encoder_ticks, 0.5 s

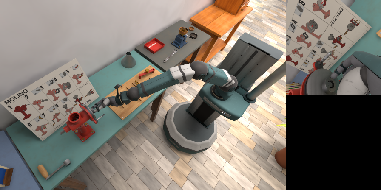R joints 31 53 65 -3 128, 796 -423 163, 100 -5 0, -3 -72 -69, 26, tips 15 18 124, 15 75 125, 6 43 74. Torso joints 472. Base. Camera 943 3 944, -44 -34 -83, -70 71 9
2402,2646,2791,2009,3500,26,15,18,124,15,75,125,6,43,74,472,0,0,2048

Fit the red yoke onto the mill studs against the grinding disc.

2450,2502,3046,1911,3390,25,15,20,124,15,73,125,6,44,74,472,0,0,2048
